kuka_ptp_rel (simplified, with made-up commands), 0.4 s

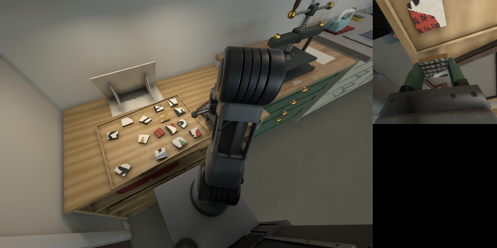R joints 35 14 131 1 35 -121, 337 -189 64, 1 1 -100, 100 -8 1, 54. Torso joints 448. Base. Head -27 54. Camera 5 133 666, 52 -27 -81, -46 -89 0

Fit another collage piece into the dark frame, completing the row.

PTP_REL {A1 9.79, A2 5.91, A3 -7.92, A4 -0.22, A5 2.32, A6 -22.72}
GRIP(51.8)
